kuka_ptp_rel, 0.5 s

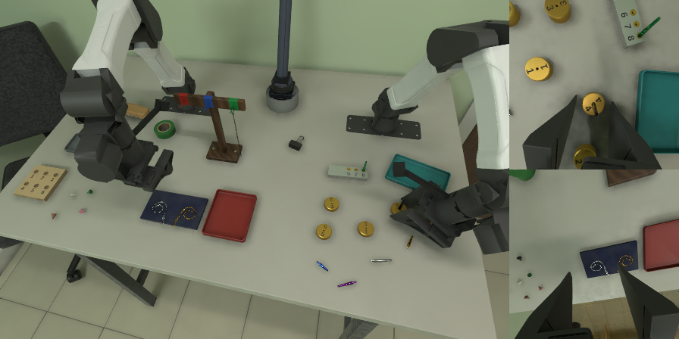R joints 12 26 74 82 91 14, 388 -222 118, -3 -2 -100, 2 100 -2, 75. L joints -23 27 103 67 75 39, 331 337 17, -17 -35 -92, -90 43 0, 54. Camera 752 154 671, -57 -21 -80, -24 97 -8

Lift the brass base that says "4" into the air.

L: PTP_REL {A1 -0.07, A2 0.38, A3 0.26, A4 -0.54, A5 -0.22, A6 -0.02}
L: GRIP(23.9)
